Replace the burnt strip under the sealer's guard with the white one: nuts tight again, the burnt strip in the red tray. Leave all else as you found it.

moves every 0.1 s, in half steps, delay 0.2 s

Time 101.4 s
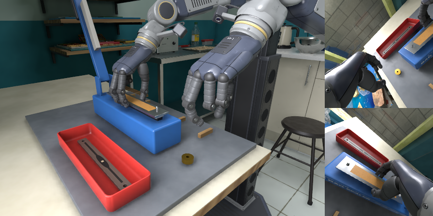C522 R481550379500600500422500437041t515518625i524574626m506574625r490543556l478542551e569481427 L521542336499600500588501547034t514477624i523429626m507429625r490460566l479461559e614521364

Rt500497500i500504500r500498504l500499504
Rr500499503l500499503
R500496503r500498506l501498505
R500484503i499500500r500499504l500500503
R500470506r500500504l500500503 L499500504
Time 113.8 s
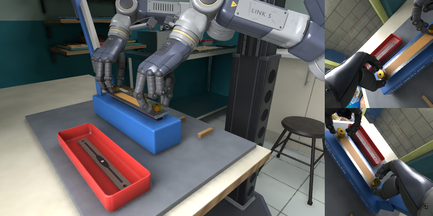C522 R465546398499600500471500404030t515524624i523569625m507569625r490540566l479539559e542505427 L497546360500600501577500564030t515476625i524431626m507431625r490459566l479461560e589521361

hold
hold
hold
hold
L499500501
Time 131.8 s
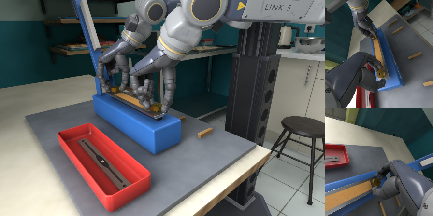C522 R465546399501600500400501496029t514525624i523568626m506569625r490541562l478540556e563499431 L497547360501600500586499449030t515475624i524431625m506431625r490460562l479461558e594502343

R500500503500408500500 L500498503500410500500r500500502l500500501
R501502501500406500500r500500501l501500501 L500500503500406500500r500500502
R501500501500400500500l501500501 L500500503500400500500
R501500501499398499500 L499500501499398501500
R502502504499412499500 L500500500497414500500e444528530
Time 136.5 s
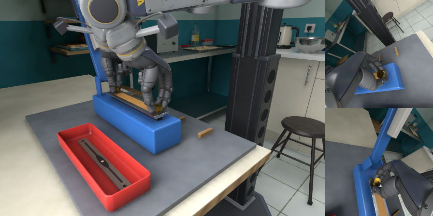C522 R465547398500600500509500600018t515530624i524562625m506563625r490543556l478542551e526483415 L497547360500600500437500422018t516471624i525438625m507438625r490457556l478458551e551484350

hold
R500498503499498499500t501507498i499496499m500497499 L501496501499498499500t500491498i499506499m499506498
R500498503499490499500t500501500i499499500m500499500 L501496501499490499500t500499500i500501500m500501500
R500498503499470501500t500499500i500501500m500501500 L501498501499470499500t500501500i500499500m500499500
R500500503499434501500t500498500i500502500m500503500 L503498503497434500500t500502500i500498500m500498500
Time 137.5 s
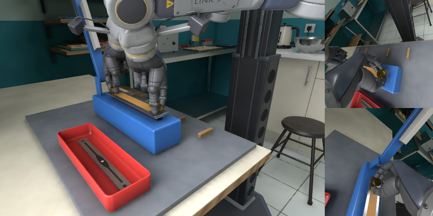C522 R465547398501600500439501579027t516525624i524567626m507568625r490543556l478542551e550493422 L497547360501600500506500400028t515475624i525433625m507432625r490457556l478459551e573493342

R499500504500398500500t499500500r500499504l500499504 L499500504500398500500r500501506l501502504
R499500504500404500500r500499506l501499506e525540543 L499498504501402501500r500501505l501501503e575526508
R499500504501408501500r500499505 L500498503500408500500r500501503
R499498501499408501500l501499503 L500500503500410500500r500500502l500500502
R501500501499410501500 L499500504500410500500
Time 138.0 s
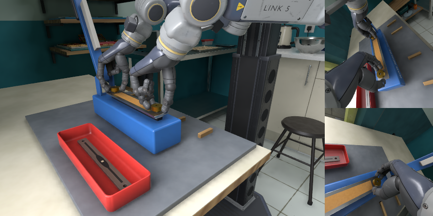C522 R465547398501600500400501496029t515525624i524569626m507569625r490541563l479540557e562503434 L497547360500600499585499447030t515475624i524431625m506430625r490460565l479461557e595501342

R500500503499412501500l500500501 L499498504500412500500
R500500503499408499500r500500501 L500498503499408501500l500500501
R500500503499400499500 L500500503499400501500
R501500501499402499500e411526490 L499498501499402501500
R501500501499418499500 L500498500499418499500
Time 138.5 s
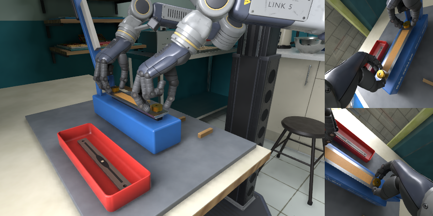C522 R465546398500600500437500422030t515525624i524569626m507569625r490540566l479539559e549515438 L497546360500600500596500530030t515475624i524431625m506430625r490460566l478461559e596512351

R501500501499444499500 L503500500499444499500
R503500503501472499500 L503502500499472499500
Le489494498
hold
hold
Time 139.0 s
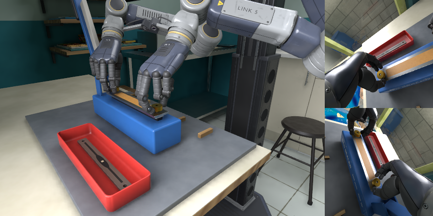C522 R465546398500600500487500401030t515525624i524569626m507569625r490540566l479539560e537516436 L497547360500600500567500574030t515475624i524431625m506430625r490460566l478461560e587517356

hold
Rt500503500i500496500m500498500 Lt500499500i500501500m500503500
Rt500505500i500493500m500495500 L500498503t500496500i500504500m500505500
Rt500505500 Lm500505500
Rt500505500i500493500m500495500 Lt500497500i500504500m500505500
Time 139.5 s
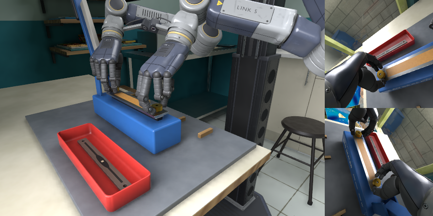C522 R465546398500600500486500401024t515527624i524565626m507567625r490540566l479539560e537516436 L497547360500600499567500574027t515474624i524432625m506433625r490460566l478461560e587516355

Rt500499500m500495500 Lt500502500i500504500m500505500
Rt500502499i499497499m500499500 Li500504500m500505500
Rt501509498i499495498m499497499r500500499l500500499 Li500504500m500500499
Rt502517495i499493497m499495497r500500497l500500497 Li500504500
Rt502520494i499491497m499493497l501500497 Lt500496500i499501500m500503499
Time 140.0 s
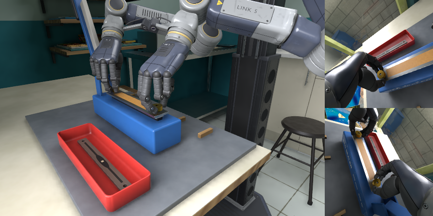C522 R465546398500600500486501401020t515528625i524561626m506563626r490540566l479539559e537516436 L497546360500600499567500574022t515475624i524438625m507438626r490460566l478461560e587516355

Ri498491497r500500497 Lt501491499i499503499m500506499r500500498l501499498
Ri498490497m500493497r500500497l501501498 Lt501487497i499505498m499508498r500500497
Rl500500498 Lt501490497l501499497
R500498503499502501500r500500497l500500498 L502500504500502500500r500500497
R500498503500526500500t501518495r500500497l500500498e525496499 L500500503500528500500r500500497l500500498
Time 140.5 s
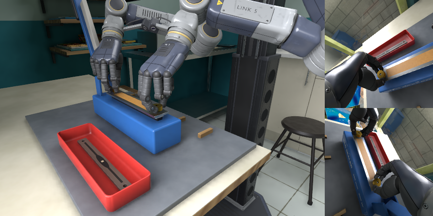C522 R465547398500600500486500401017t515530624i524561626m506562625r491540561l479540555e537516436 L497546360500600499567500574018t515472624i524438625m506439625r490460563l479460557e587516355

R501498501500560500500 L502500504500560500500t501490497m500507497r500500497l500500498
R501498501500586500500r499501498l500501498e577488512 L502498504500584500500t500490498m500506498r500500497l500500498
R500500503500598500500 L502500504501598499500l500499498
R500500503500600500500e576458495 L502500504501600499500t500488497i499507498m500507497r500499497l500499498
R500500503501596501500m500492497r500501499l500501499 L502500504500596500500t500486496i498508497m500509496l500499498
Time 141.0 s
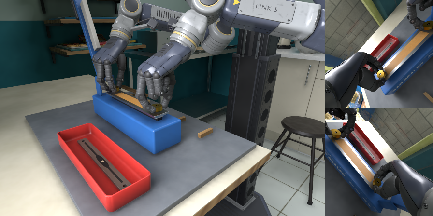C522 R465547398501600500434501425017t513530624i524560626m506563625r490541558l479541552e552514438 L497547360501600499597499525018t516471624i524438625m506439625r490460559l479460554e597510349

R502500504501592501500 L503500503500594500500l500499498
R502500504500592500500 L503500503501592499500r499499499
R502500504500592500500t504517495r500501499 L501500501501592499500
R502500504501596499500 L501498501500596500500i499508498r499499499
R502500504503600500500 L503498503500600500500
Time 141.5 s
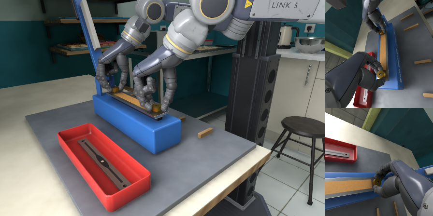C522 R465547398500600499400500503017t513530624i525561626m507564625r490542557l478542551e562501433 L497547360501600499581499441017t516471624i523438625m506440625r490458557l478458551e593499341

R502500504503604500500 L501500501500604500500e401462497
R502500504500608500500 L501500501500608500500
R502500504500612500500e402452444 L501500501499610499500
R502500504500612500500 L501500501499610499500
R502500504499602499500 L501498501499602499500
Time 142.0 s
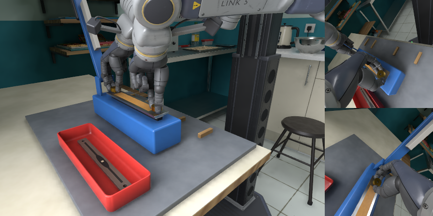C522 R465547398499600500448499585017t515530624i525561626m507564625r490542556l478542551e545492420 L497547360500600500495500400017t516471624i523438625m506440625r489458556l478458551e567489342

R502500504499588499500e399460479 L501498501499588499500t498487496r500499499e418464541
R502498504500558500500 L501498501500558500500
R503498503500524500500 L501498501499524501500
hold
Rt504517494i497490496m499491496r500501499
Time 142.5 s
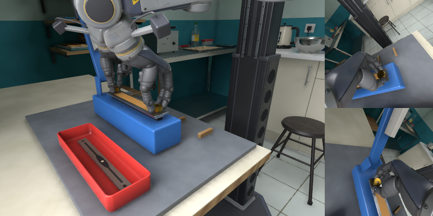C522 R465547398499600501510499599017t514530624i525561626m507563625r490542556l478542551e526484415 L497546360500600500436500423017t516471624i523438625m506440625r490457556l478458551e551483350

Rt504515496i498490497m499492497 Lt499488497i499507498m500508497
R503500503499494499500t501507499i499496499m500496499 L501498501499494499500t499495499i500503499m500504499
R503500503499486499500t499500500i501500500m500501500r500499500 L501498501500486500500t500501500i500499500m500499500
R501500501500456500500t499499500i500502500m500502500 L501500501499456501500t500502500i500498500m500498500
R501500501500420500500t499498500i500503500m500504500e577532515 L501500501499420501500t500503500i500497500m500497500
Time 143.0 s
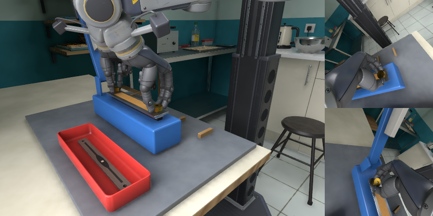C522 R465547398500600500506500600019t516529625i525562626m507563625r490543556l478542551e527484415 L497546360500600500439500420020t515472624i524437625m506439626r490457556l478458551e551483349

R503500503500398500500t499497500i500504500m500504500 L503500500499400501500t500503500i500496500m500497500e588534462
R503498503499392501500t499495499i499507499m500505500r500500503l500499502 L504498501500394500500m500498499
R502498504499392501500t500497499i499505499m500503500r500499503l500499503e591544547 L502498504501392501500t501500500e607538477
R499498504500394503500t500499500r500499507l501497504 L499500504500392503500
R499498504501398501500l501499505e561530546 L499500504499396501500t500499500
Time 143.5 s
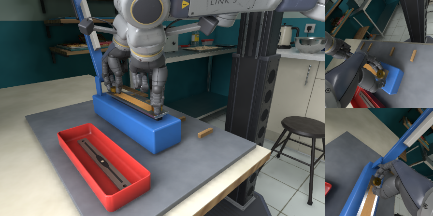C522 R465547398501600500426501567030t515524624i524569625m507569625r490541558l478541553e552495424 L497547360500600499524499403027t515475624i524432625m506434625r490457556l478458551e575492341

R499500504500400500500r500500503e539534543 L499498504500400500500i500499500m500498500r500501501l500500501
R499500504500404500500i500499500r500500502l500500503e517546543 L502498504501404501500m500497500r500501502
R499498504500406500500r500500502 L502500504501406501500t500501500r500501504l501502503e553542525
R500498503500406500500e482540525 L499500504500408500500r500501503l500501503
R500500503499406501500r500500502l500500501 L499498504500408500500r500501506l501502505e514546532
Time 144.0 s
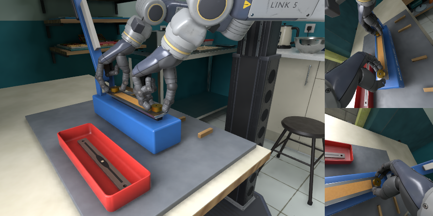C522 R465547398501600500402501480030t515524625i524569625m507570625r490540564l479539559e561505435 L497547360501600499592499461028t515475624i524431625m506432625r490458558l478459553e597501342

R499500501499406501500 L500498503499406501500
R500500503499402499500 L499498501499400501500r500501505l501501504
R501500501500398497500e411528490 L499500501500398500500r500500502
R501502501500410497500 L500500500500410500500r500500502
R501502501499432499500 L501502501499432499500m500499500l500500501e447516521
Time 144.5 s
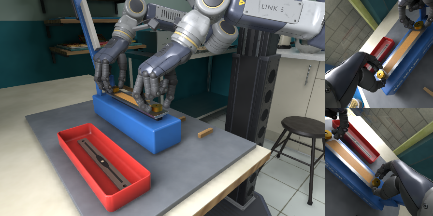C522 R465546398499600500455500411030t515524625i524569625m507570625r490540566l478539560e546516438 L497546361499600500587500549029t515475624i524431625m506431625r490460565l479461559e594515353

R503500503499462499500 L504502501499462499500
R503498503499486499500 L504500501499486499500
hold
R503500503501500499500
hold
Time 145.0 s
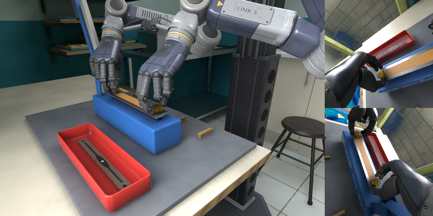C522 R465546398500600499486499401030t515524625i524569625m507570625r490540566l478539560e537517437 L497546360499600500567501574030t515475624i524431625m506430625r490460566l478461560e587517356

hold
Rt500504500i500497500m500497500 Lt500498500i500503500m500503500
Rt500506500i500496500m500495500 Lt500496500i500505500m500504500
Rt500506500i500496500m500495500 Li500505500m500504500
Rt500505500i500496500m500495500 Lt500497501i500505500m500504501
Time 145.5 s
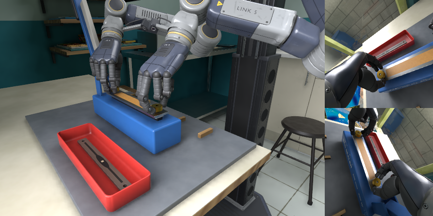C522 R465547398500600500486500401025t515527625i524567625m507567625r490540566l478539560e536517437 L497547360500600499567501574025t515474624i524434625m506433625r490460566l478461560e587517356

R501498501t500500499i500496500m500495500 Lt500502500i500505500m500504500
Ri500495500m499500500 Li500501500m500505500
Rt501507499i499499500m500498499 Lm500506500
Rt501515497i499498499m500496498r500500498l500500498 Lt500493499i499504499m500502499
Rt501517496i499497498m500494497r500500497l501500497 Lt501487498i499507498m500504498r500500497l501500497
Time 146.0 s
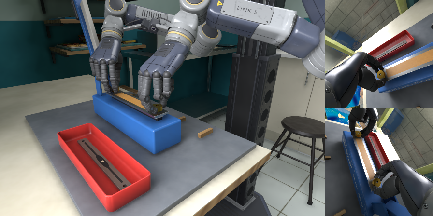C522 R465547398501600500486500401020t515528624i524562626m506564625r490540566l478539560e536517437 L497547360500600499567501574022t515474624i524437626m506438626r490460566l478461560e587517356

Rt501513497m500495498 Lt501485497i499509498m500505497
R501498501499504501500t501513496i499495498m499494497r500500497l501501497 L500500503500504500500t501489497i499508497r500500497
R501498501500530500500r499500497e530496503 L500500503501530499500r500500497l501499497
R501500501500562500500t501514496m500493498l500500498 L502500504501562499500t501488497
R501498501500586500500t501515496i499494499m500493498r500500497l500500498e578488510 L503500503500586500500t502489497i498506498r500500497l500499498e554468466
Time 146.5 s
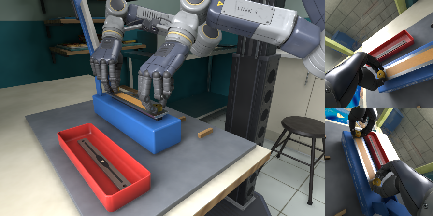C522 R465547399501600500477500403018t515530624i524563625m506563625r490540562l479540555e539517437 L497547360500600500574500568018t515471624i524439625m506438625r490460562l479461556e589516355

R501498501500600500500t502518494i499494498m500492497l500500498 L503500503500600500500t502487497i498508498r500499497l500500498
R500500500501600501500i499493498r500501497l500501498 L503500503500600500500t502486496m499507497l500500498
R499500501501596501500m500491496l500501498e562450484 L501500501500594500500t501485496i498511497m499508497r500499497l500499498
R500500503500594500500r500501498 L501500501500592500500
R500500503500592500500 L501500501500592500500r500499498l500499499
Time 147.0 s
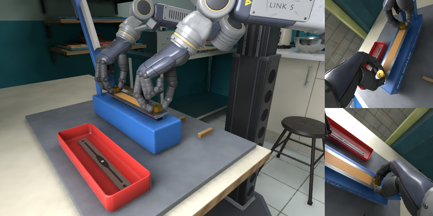C522 R465547398501600500411501455017t514531624i524563625m506563625r490541558l478541552e559509437 L497547360500600499599499487017t516470624i524438626m506438625r490459558l479460553e599504344

R500500503503592500500 L500500503500594500500l500499499
R499500501503598500500t503517495r499501499l500501499 L499500501499598499500
R499500501501604501500 L499500501499604499500
R500498503501608501500 L501500501500608500500
R500498503500610500500e418454442 L501500501501610499500t499485495m500506497r499499499e387456509
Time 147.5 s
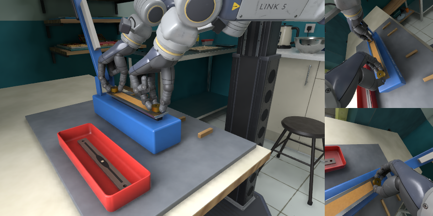C522 R465547398500600500410500543017t514531624i524563625m507564625r490542556l478542551e557499428 L497547360500600499551499414017t517470624i524438626m505439625r490458556l478458551e583496340

R499500504500612500500 L499500501499610499500
R499500504500610500500 L500500503497610500500
R499498504500598500500e393452468 L500500503499600499500e401460541
R499498504499584499500 L500500503497584497500
R502498504499552499500 L500498503499552499500t498485496m501506498
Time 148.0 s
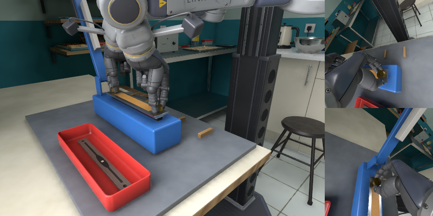C522 R465547398500600501487499599017t515531624i524563625m507564625r490542556l478542551e532487416 L497547360499600500455500411017t517470624i524438626m505439625r489457556l478458551e556485347

R502498504
L500498503497504500500
hold
Rt503514496i499494498m499492497r500501500 L500500503t498488497i499509497m500505498
R502498504500494500500t501505499i500498500m500497499 L500500503499492501500t499495499i500504499m500502499
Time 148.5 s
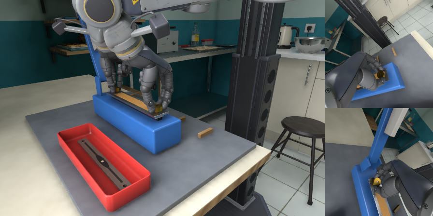C522 R465547398500600501510499599018t514531624i524563625m507564625r490542556l478542551e525484415 L497547360500600500435500424018t516470624i524438626m506438625r489457556l478458551e550483350

R502498504500482500500t500499500i500501500m500501500r500499500 L500500503499482501500t500501500i500499500m500499500
R500500503499450501500t499498500i500502500m500502500r500499500 L500500503499448501500t500502500i499498500m500498500
R500500503499414501500t499498500i500503500m500504500e585534517 L500500503497414500500t500503500i499497500m500497500e568526465
R503498503500396500500t499497500i500505500m500505500 L504500501500396500500t500504500i499496500m500496500
R506498503500394500500i500503500m500503500e596544541 L504498501501392501500t500504500i500494499m500495500r500501502l500500502e602538470
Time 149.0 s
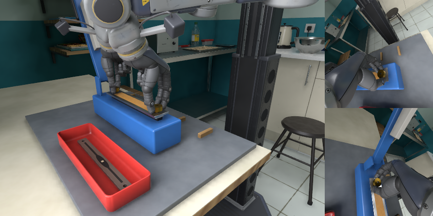C522 R464547398500600500473500596023t515527625i524565625m506566625r490542556l478542551e537489417 L496547360499600499468499405023t515473624i524435626m507435626r489457556l478458551e559487345

R502500504500394500500 L503498503500394500500t500502500i500496499r500502506l500501504
R499500504500394500500t500498500r500499502l500499501e574538550 L500500506500394500500i500499500r500501504l501503504e602538491
R497500506499394501500t501499500i500501500r500499506l501498505 L499500504499394501500r500501503l501502505
R499500504500398500500l500499504e535544550 L500498503500398503500i500501500r501502504l500500503
R499500501500400500500l500499502e510550545 L500500503501402501500l500499503e566542521
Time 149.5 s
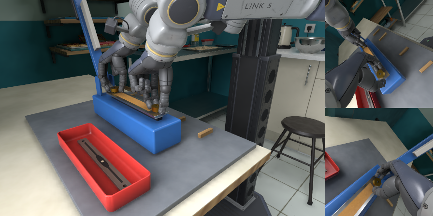C522 R465547398501600500405501530028t514525625i524568625m506567625r490541559l478541553e559500430 L497547360500600498563499422031t515476624i524430626m507431626r490459561l478461556e587497340

R499500501500404500500r500500502l500500502 L499500504500406500500r500501503l501500502
R499500504499406501500r500500502 L499498504500406500500r500499502l501501502e528542529
R500500503499406499500r500500502 L500498503500406500500
R501500501499406499500r500500502l501500502 L499498501500404500500r500499501
R501500501499400499500r500500502 L499500501500400500500
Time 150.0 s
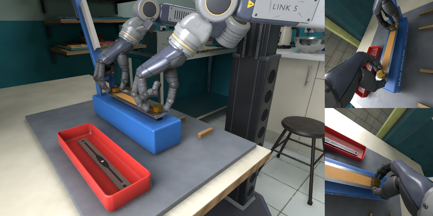C522 R465547398500600501417500444029t515525625i524569625m506569625r490541564l478540557e556512438 L497547360501600499600499501031t515476624i524431625m507431626r490460565l479461560e599508347

R501500501499400499500 L500500500499402501500
R500500503499416499500l500500501e423508485 L501500501497416500500e446526531
R502502504499440499500 L501500501499440499500
R504500501499470499500l500499501 L503502500500470497500
hold
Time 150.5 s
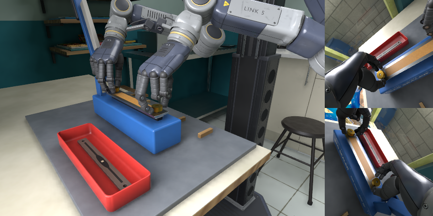C522 R464547398500600500482500402029t515525625i524569625m506569625r490541566l478540559e537517438 L496546360499600500570501572031t515476624i524431625m507431626r490460566l479461560e588517357

hold
L503498503500500500500
hold
Rt500506500i500496500m500496500 Lt500495500i500505500m500506500
hold
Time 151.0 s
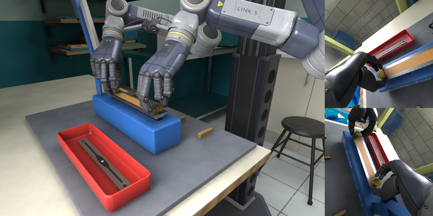C522 R465547398500600500486500401029t515525625i524569625m506569625r490541566l478539559e537517438 L497547360500600500567500574031t515476624i524431625m507431626r490460566l479461560e587518357

Rt500506500i500496500m500495500 Lt500495500i500505500m500506500
Rt500500499i500496500m500495500 Lt500496500i500505500m500506500
Ri500496500m500495500 Lt500501500i500505500m500501500
Ri500495500m500501500 L500500503t500496499i500502499m500503498
Rt501506499i499499500m500498499 Lt501488497i499504498m499506497r500500498l500500498
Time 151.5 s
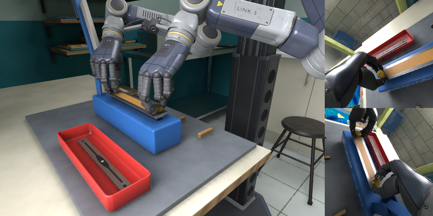C522 R465547398500600500486500401021t515528624i524563625m506563626r490541566l478539559e537517438 L497547360500600500567500574020t515472625i524437626m507437626r490460566l479461560e587518357

Rt501513497i499498499m500496498r500500498l501500498 Lt501486496i499504498r500500497l501500497
Rt501514497i499497498m500494498r500500497 Li499505499m500506498
Rt501511497l501501497 Lt501488497i499506499r500500497l501499497
R501498501500508500500t501511497i499495498r500500497 L501498501500510500500r500500497
R501498501500538500500r500500497l501500498 L500498503500540500500i499506498l500500498
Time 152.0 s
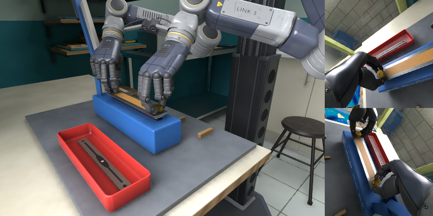C522 R465547398500600500486500401018t515530624i524563625m506563625r490541563l479539557e537518438 L497547360500600500567500574018t515470624i524437626m506437626r490460563l479461556e587518357

R501500501500570500500l500500498e564494508 L500500503500570500500r500500497l500500498e549478472
R501498501500592500500t501512497i499496499r500500497l500500498 L503500503500590500500
R500498503501600499500i499495499m499494498l500500498 L503500503500600500500r500499497l500499498
R500500503500598500500t502514496m499492497r500501497l500501498e569458491 L500500503500600500500t501488496m499507497l500499498
R500500503500596500500t503516495i499493498m500491496l500501498 L500500503500594500500t501486496i499507498m499508497r499499498
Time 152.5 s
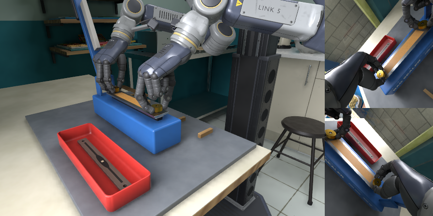C522 R465547398501600500428501430018t514530624i524563625m506563625r490540559l479540554e553515439 L497547360501600499598500518018t515470624i524437625m507437626r491460558l479460553e598511349

R500500503500594500500r500501498 L501500501500592500500t501484495i499508498m500509497r499499499l500499499
R500500503503592500500r500501499l500501499 L500500503500592500500t500484495l500499499
R501500501501594499500r500501499 L500498503500594500500r500498499
R501500501501600499500 L500498503501600499500i498508497
R500500503503604500500 L500500503501606499500
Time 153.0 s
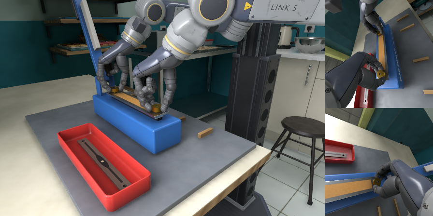C522 R465547398501600499401501511017t514531624i524562625m507563625r490542557l478541551e561502433 L497547360500600499576499435017t516470624i524438625m506438626r490458556l478458551e591499341

R500500503503608500500 L500500503500610500500e394458502
R500500503500612500500 L500498503500610500500
R500500503499612499500e398446445 L500498503500610500500m500508497
R499498504500608497500 L500498503500606500500t499485496
R499498504500596497500 L502498504500596500500t499484495
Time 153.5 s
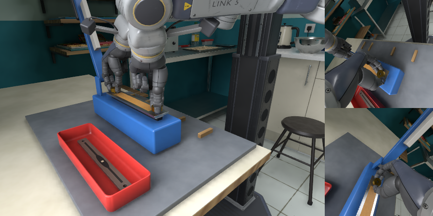C522 R465547398499600499457500590017t514531624i524562625m507563625r490542556l478542551e542491419 L497547360500600500485500401017t516470624i524437625m506438626r490457556l478458551e564489344

R500498503501574499500 L502498504499576499500m499508496e433470536
R502498504499540499500 L500498503497540500500
R502498504499514499500 L500498503499512501500
L503498503
Rt503514496m499491497r499501499
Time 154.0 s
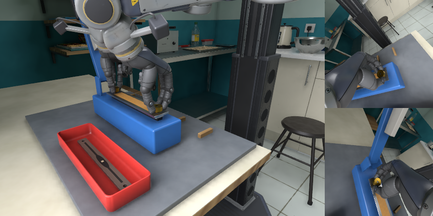C522 R465547398499600500510500599017t514531624i524563625m507563625r490542556l478542551e526485416 L497547360500600500436500423017t517470624i524437625m506438625r490457556l478458551e550483350

Rt503510498i499495499m499493498 Lt497488496i499507498m500506498
Lt497490497i499506498m501505498
Lt497489497
Rt502511497m500494497 Lm500506498
R500498506 Li499506499
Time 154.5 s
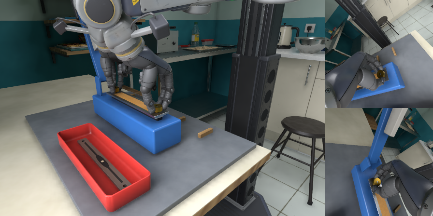C522 R465547398500600500510500599018t516530624i524563625m506562625r490543556l478542551e526485416 L497547360500600500436500423018t515470624i524437625m506438625r490457556l478458551e550483350

hold
hold
hold
R500498506500492500500t501507498i499497499m500497499 L500498503500492500500t499493498i499504498m500504498
R502498504500480500500t500502500i500499500m500499500 L500498503500480500500t500498500i500501500m500501500
R502500504500446500500t500499500i500501500m500501500e551516507 L502498504500446500500t500501500i500499500m500499500
